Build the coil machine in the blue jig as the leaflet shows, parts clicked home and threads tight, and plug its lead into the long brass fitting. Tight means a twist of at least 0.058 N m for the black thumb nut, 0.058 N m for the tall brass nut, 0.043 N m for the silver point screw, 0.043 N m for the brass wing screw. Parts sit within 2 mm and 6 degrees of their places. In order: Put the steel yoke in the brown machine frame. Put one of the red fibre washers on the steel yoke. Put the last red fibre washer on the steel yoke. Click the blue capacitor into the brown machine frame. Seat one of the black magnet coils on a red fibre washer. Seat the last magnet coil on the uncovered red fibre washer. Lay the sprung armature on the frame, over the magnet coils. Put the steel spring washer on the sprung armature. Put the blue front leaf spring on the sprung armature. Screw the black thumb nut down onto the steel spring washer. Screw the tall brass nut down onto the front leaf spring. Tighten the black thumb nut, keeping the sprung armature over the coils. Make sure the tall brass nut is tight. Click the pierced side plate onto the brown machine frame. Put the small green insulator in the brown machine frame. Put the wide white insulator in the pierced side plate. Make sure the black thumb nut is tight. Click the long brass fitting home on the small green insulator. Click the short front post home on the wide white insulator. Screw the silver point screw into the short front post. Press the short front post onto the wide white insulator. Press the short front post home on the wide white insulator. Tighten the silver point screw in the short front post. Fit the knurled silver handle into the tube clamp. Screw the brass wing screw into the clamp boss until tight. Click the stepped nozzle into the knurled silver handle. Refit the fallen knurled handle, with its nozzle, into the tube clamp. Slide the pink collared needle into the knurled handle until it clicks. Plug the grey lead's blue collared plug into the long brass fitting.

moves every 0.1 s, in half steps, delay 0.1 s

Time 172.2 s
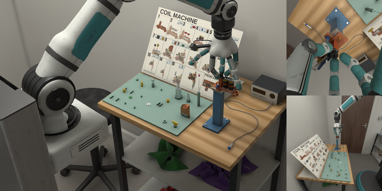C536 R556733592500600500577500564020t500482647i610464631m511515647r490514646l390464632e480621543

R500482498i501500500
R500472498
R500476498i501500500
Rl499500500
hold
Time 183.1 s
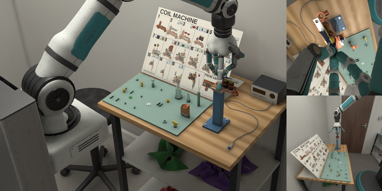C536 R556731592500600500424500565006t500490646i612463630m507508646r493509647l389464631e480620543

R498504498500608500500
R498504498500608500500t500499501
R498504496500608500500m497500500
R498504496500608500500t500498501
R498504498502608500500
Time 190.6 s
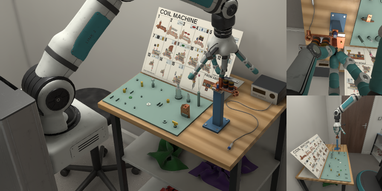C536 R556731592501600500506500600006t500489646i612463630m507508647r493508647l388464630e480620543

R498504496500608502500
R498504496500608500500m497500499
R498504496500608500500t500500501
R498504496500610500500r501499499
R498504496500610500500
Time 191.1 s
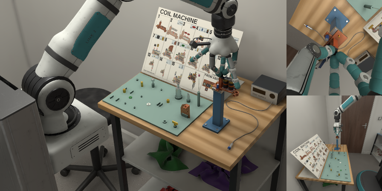C536 R556731592501600500591499542006t500489647i612463630m506508646r494509647l388464630e480620543

R498504498500608500500t500501500r500499499l498499498
R498504498500608502500
R498504498500608502500m498500499
R498504496500608500500l500500499
R498504496500608500500r500498499
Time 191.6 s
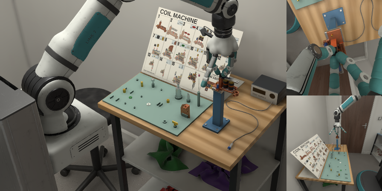C536 R556731592500600500590500456006t500489647i612463630m507508646r494509646l387463629e480621543

R498504496500608500500
R498504498500608500500m497500500l497499497
R498504498500608500500r500498500l496499496
R498504496500608500500t500501499m496500500l496499496
R498504496500608500500r500497500l496499496
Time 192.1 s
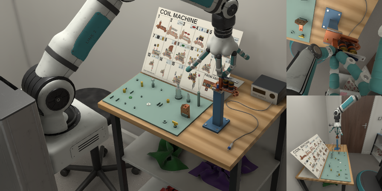C536 R556731592500600500514500401006t500489647i612463630m507508646r494509646l390464632e480621543

R498504498500608500500m495500499
R498504498500602500500r501497499
R498504498500566500500m494500499
R498504498500526500500
hold
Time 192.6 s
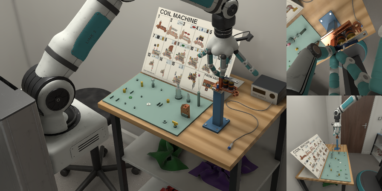C536 R556731592500600500434500425006t500489647i612463630m507508647r494509647l389464631e480621543

Rm494501498
Rt500500499m495502498r501498498
R498498498t500496499m498506498r499502498
R498492498t500492499m503507499r496505498
R498486500t500491500m505506500r497506499
R498484498500494500500t500495501m505503501r498505501
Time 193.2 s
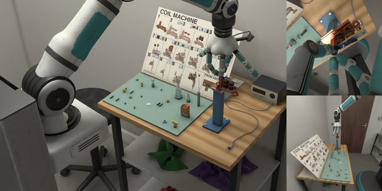C536 R556730592500600500433500426014t500484646i612463630m507513646r491511645l389464631e480620543

R498488498500456500500t500499501
R498496498500416500500r499501501
R498498498500396500500
R498500498500392500500
R500498498500392500500
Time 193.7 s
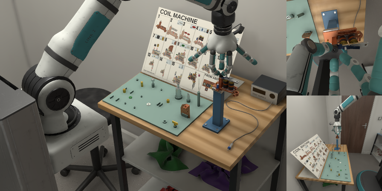C536 R556729592500600500498500400021t500481647i612463630m511515646r489515646l389464631e479619543

R500498498500392500500
R500498498500392500500
R498498498500392502500
R498498498500390502500
R500500496500390500500
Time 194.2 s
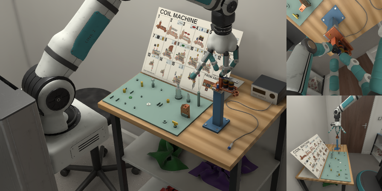C536 R556729592500600499577500436021t500481647i612463630m511515646r489515646l389464631e479620543

R500500496500392500500
R500498498500392500500
R500498498500392500500
R498498498500392500500
R498498498500392500500
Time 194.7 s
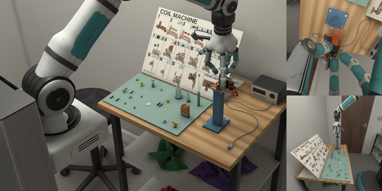C536 R556729592500600500591500541021t500481647i612463630m511515646r489515646l389464631e479619542

R498498498500392500500
R500498498500392500500
R500498498500392500500
R500498498500392500500
R498498498500398500500
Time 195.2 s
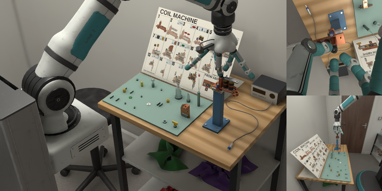C536 R556729592501600500525500597021t500481647i612463630m511515646r489515646l389464631e479619542

R498498498500436500500
R498498498500476500500
hold
hold
R500510498
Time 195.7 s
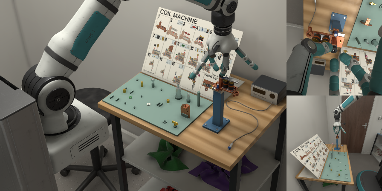C536 R556729592500600500486500599021t500481647i612463630m511515646r489515646l389464631e479619542

R500522498
R500522498
R500514498
hold
hold
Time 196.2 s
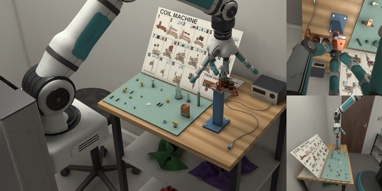C536 R556733592500600500486500599021t500481647i612463630m511515646r489515646l389464631e481621543

hold
Rt500503500m498497500r502497500l498499498
Rt500505500m497496500r503496500
Rt500505500
Rt500505500m497496500r503496500
Rt500505500m497496500r503496500
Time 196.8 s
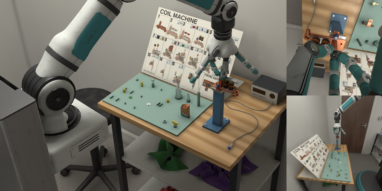C536 R556733592500600500486500599012t500486647i612463630m508511647r492511647l388464630e481621543

Rt500500499m499499500r503496500
R500500498t500511493i499501501m494492494r506492494l501500500
Rt500522484i497502503m488484486r512484486l503501502
Rt500530477i494502505m484478480r515479479l505502505
Rt500529478i493502506m485479482r515480481l505502504
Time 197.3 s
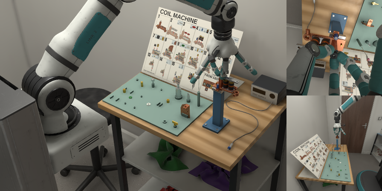C536 R556733592500600500486500599008t500487646i609465633m506509646r493509646l393465634e481621543

R500496496500512500500i494502505m486480483r514480483l504502503
R500496496500534500500i496501503r514480483l504501503
R500496496500552500500l506502504
R498496498500556500500
R498496498500544500500t500527480i498501501m487478482r512479483
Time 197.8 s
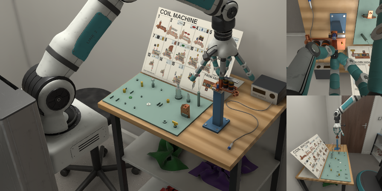C536 R556733592500600500518500598007t500488645i601467639m506510646r494509645l401468640e481621543

R498496498500522500500t500525482m488479484r511481485l504501502
Rt500522485m489481486r510483487l504501503
Rt500521486i496501502m490483487r509484488l504501502
Rt500524483i495502503m489481485r510482486
R498496498500510500500t500522484i494502503m490482486r509483487l499500499
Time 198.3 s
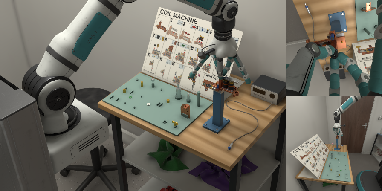C536 R556733592500600500528500596007t500488646i596469642m506510646r494509646l407470644e481621543

R498496498500546500500t500520487i495502503m491484488r507485489l501500500
R498496498500574500500i496501502l503501501
R498496496502554500500t500521485i497501502m490484487r508483488l503501501
R500496496t500523483m488483486r509479485l503501501
R500496496500502500500t500522485m488485487r507480487l503501501
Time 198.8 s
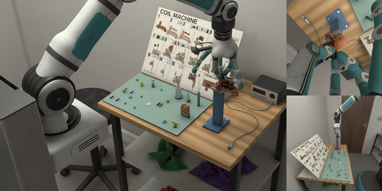C536 R556733592500600500562500579007t500489645i591471645m508507645r496511646l409470644e481621543

Rt500523484m486484486r507478486l502501501
Rt500520486i500500499m487486488r505480488
R500496496500506500500t501524483i501500499m485483485r507477485
R500496496500526500500t501527480i500500499m484481483r508475482
R500496496500540498500t501526480i499500500
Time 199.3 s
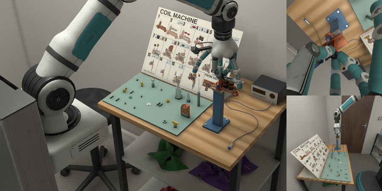C536 R556733592500600500568500574007t500489645i590471645m508507645r496511646l411471645e481621543

R500496496500530498500t501526480m483482483
R498496498t501526480m482483483r507474482
Rt501524483m482485485r506476484
Rt501526481m481484483r507474482
Rt501526480m480484482
Rt501526480
Rt501526480
R498494498t502526480
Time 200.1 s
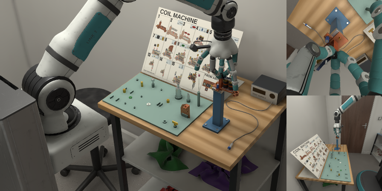C536 R556733592501600500577500564007t500489645i589471645m509507645r495511646l411471645e481621543

Rt502526480m480485482r507473481
Rt502526480
Rt502526480m481484483
Rt502526480m486483484
Rt502526480m488482485r511474479
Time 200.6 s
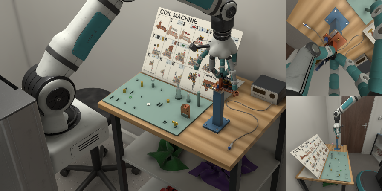C536 R556733593501600500576500564006t500489645i589471645m503509644r492510646l411471645e480621543

Rt501521485m491485489r511480485
Rt500509495m496494496r503491495
Rt500499500m499500500r499500500
Rm499500499r499500500
Rm499500499r499500500
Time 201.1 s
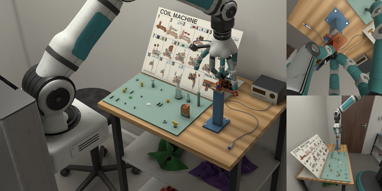C536 R556733592501600500577500564010t500487646i589471645m505511646r492511647l411471645e480621543

Rt500500499m499500498r499500499
Rt500498499m500501498r498501499
Rt500497499m500502498r498502499
hold
Rt500499500
hold
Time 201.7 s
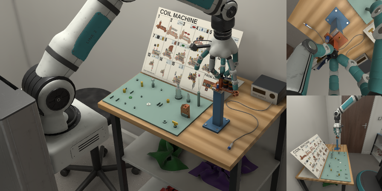C536 R556733592501600500577500564016t500484645i589471645m506513644r489513646l411471645e480621543

Rt500500501i508498496m502501502l492497496
Rt500499501i513496493m503501502r500501500l485495491
Ri513496492m504501502l482494489
Rt500498500i513496491l485495490
Rt500499501i511496492m502501501l490497492
Rl495498495
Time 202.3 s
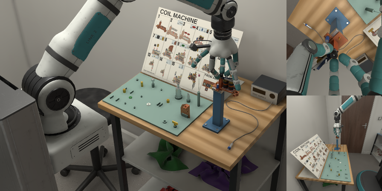C536 R556733592501600500577500564019t500483646i603467637m509514646r489515646l393465634e480621543

Ri505498495l496499496
R500500498m501500500l496499496
Ri502500498
Ri502499498
Ri502499498
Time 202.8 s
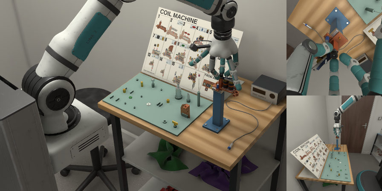C536 R556733592501600500577500564020t500482647i609464632m511515646r489515646l391465633e481621543

Ri503499497
R498498496500484500500t500501499
R498498496500448500500i504499496m500499500r501499500l498499498
R500498498500420500500t500501500
R500498498500410500500
R500498498500410500500l496499496
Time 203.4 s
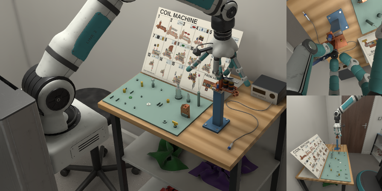C536 R556733592501600500536500593019t500483647i610464632m511514646r490514646l391465633e481621543

R498498498500410500500
R498498498500426500500
R498498498500460500500l498499498
hold
hold
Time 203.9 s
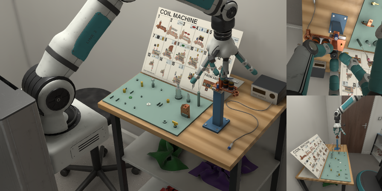C536 R556733592500600500486500599018t500483647i610464632m511514646r490514646l391465633e481621543

Rt500502500i503499497m499500500l496499496
Rt500505500m497497500r502497500
Rt500505500
Rt500505500m497496500r503497500
Rt500500499m497496500r503497500
Rt500502499m500499500r501500500
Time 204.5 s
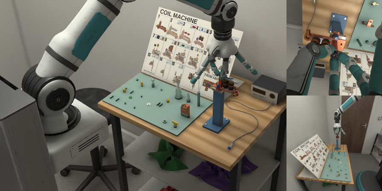C536 R556733592500600500486500599012t500487648i610464632m508512647r492512647l391465633e480621543

Rt500512493i502499498m495492494r505492495l498499498
Rt500523485i499500501m489485487r511485488l501500500
R500498498500504500500t500530477i496501503m484479481r515479481l503501503
R500498498500534500500t500528479i494502505m486481484r514481483l505502504
R500496500502570500500i494502505l505501503
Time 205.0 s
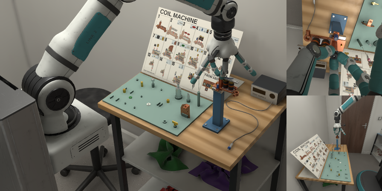C536 R556733592500600500496500600007t500489646i606465635m507509645r492509645l395466636e481621543

R500496498502590500500t500527479i494502505m486481483r515481483l504501503
R500496498500594500500m485481483l506502504
R500496498500594500500l506502504
R500496498500590500500r515481483l504501503
R500496498500560500500l503501502
